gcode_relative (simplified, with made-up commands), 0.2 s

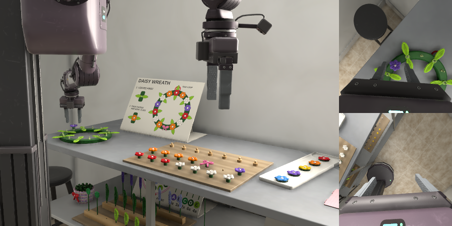R 393 -327 331, 0 0 -100, 0 -100 0, 110. L -98 734 67, 0 18 -98, 100 -9 -2, 50. Base. Camera 236 -1038 434, 8 98 -18, 100 -8 1

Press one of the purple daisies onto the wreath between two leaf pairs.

T2 G91 G1 X0.1 Y0.2 Z0.4 A-7.2 B0.1 C0.0 S49.7
